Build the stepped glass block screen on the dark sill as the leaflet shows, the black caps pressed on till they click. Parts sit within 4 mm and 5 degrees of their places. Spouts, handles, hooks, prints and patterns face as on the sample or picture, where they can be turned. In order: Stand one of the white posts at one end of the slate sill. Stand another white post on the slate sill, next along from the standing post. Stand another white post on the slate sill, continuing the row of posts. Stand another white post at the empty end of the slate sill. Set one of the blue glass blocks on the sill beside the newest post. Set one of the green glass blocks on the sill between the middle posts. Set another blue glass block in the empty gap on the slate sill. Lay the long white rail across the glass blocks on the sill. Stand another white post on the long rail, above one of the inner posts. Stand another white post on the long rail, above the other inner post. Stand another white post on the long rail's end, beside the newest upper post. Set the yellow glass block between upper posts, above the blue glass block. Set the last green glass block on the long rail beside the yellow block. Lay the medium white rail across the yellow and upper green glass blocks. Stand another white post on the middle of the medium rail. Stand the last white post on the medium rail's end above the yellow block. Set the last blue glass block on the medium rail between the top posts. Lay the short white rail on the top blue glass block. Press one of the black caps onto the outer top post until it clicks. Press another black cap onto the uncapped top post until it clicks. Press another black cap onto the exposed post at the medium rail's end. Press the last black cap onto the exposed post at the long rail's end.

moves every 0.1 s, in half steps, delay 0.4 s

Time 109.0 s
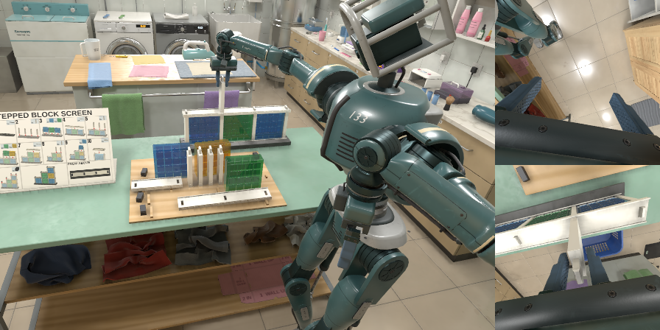C532 R480638628496599514404500471029e549595587 L559625373500600500465500407110e614593326

R502470476
R503482460
R505494442
R506508421
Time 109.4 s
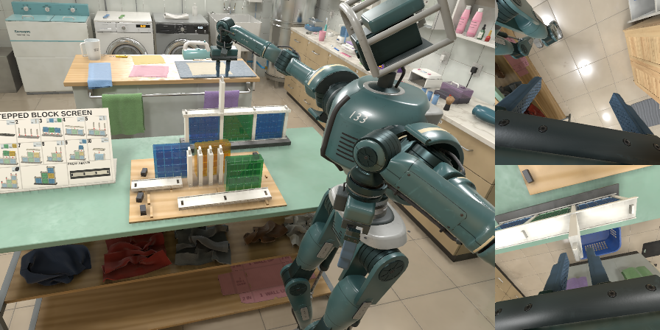C532 R479626627495599514404499471029e546595586 L559625373500600500465500407110e614593326

R507522405e547490513
R507534398e542492509
R507542398497502500500e532496506
R507548401
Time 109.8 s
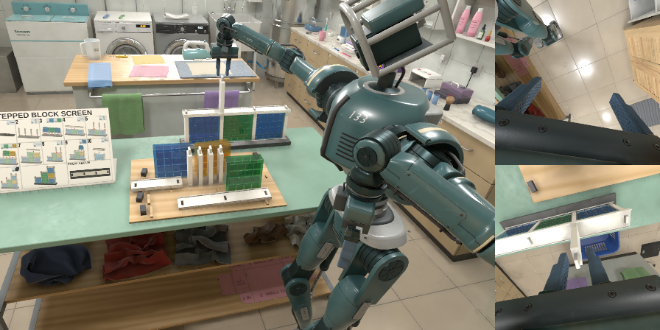C532 R481623617495599514404500471029e550594588 L559625373500600500465500407110e614593326

R505552402
R504558408
R502562409498502501500
R502566412
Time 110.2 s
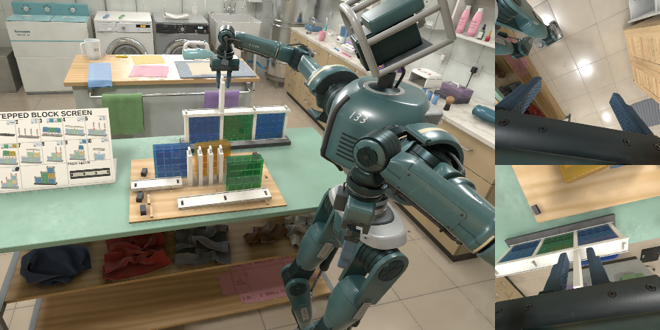C532 R483631595496599514404500471029e559592590 L559625373500600500465500407110e614593326

R501566417
R501568417
R501570417
R502568422
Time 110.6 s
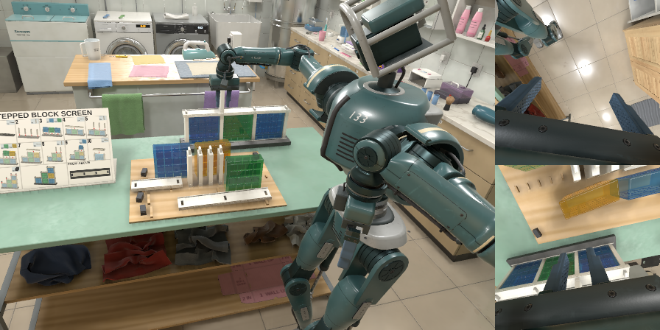C532 R485642577496599513404500472029e560592590 L559625373500600500465500407110e614593326

R501560430
R500546446
R500532463
R500516483
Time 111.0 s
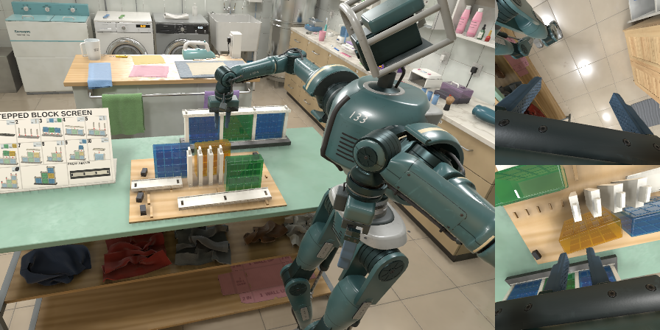C532 R486659556496599513404499473029e553595589 L559625373500600500465500407110e614593326

R500504497500502500500
hold
hold
R500516500
